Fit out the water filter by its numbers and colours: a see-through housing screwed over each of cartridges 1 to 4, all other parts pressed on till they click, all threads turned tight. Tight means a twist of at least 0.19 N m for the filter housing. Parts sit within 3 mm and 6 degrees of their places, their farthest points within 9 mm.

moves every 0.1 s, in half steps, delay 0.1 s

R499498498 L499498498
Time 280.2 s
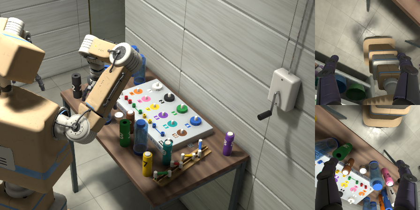C538 R448800634500600500406500534126t500426646i500574647e479717590 L366801665500600500594501466126t500575646i500426647e313720653

R499496498 L499496498
R499490498e502500507 L499490498e503498503
R499480498e506498510 L499480498e503492505
R499472498e506490510 L501472498e503484505
R501466498e504482509 L499466498e503476503
R501458498e502476509 L499458498e503468503
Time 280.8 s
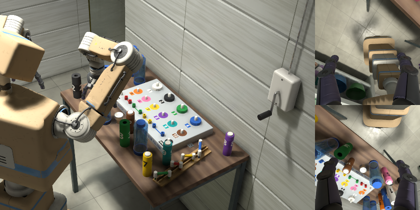C538 R448797634500600500406500534126t500426646i500574647e480716591 L366798665500600500594501466126t500575646i500426647e313718653

R499450498e502468507 L499450498e504462501
R499444496e500464506 L499444498e504458499
R499444498e498462506 L499444498e504458499
R499448498e498464506 L499448498e504460501
R499452498e498464506 L501452498e504460501
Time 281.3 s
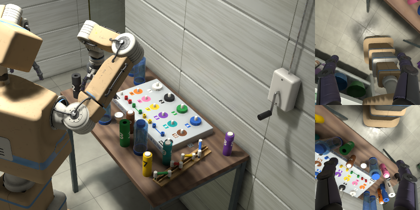C538 R448784634500600500406500534126t500426646i500574647e481707592 L366786665500600500594501466126t500575646i500426647e313708653

R499454498e498464506 L501456498e504462501
R499454498e498464506 L499454498e504462501
R499456498e498464506 L499456498e503462503
R499456498e499462504 L499456496e503462503
R499452498e497458503 L499452496e504458501
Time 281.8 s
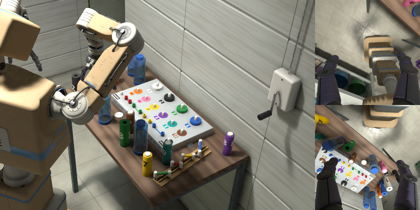C538 R448773634500600500406500534126t500426646i500574647e481698592 L366774665500600500594501466126t500575646i500426647e314698653

R499452498e497458503 L499452498e504458501
R499452498e497458503 L499452498e504458501
R499456498e497458503 L499454498e503462503
R499452498e498456501 L499452498e504460501
R499454498e498458501 L499454498e504460501
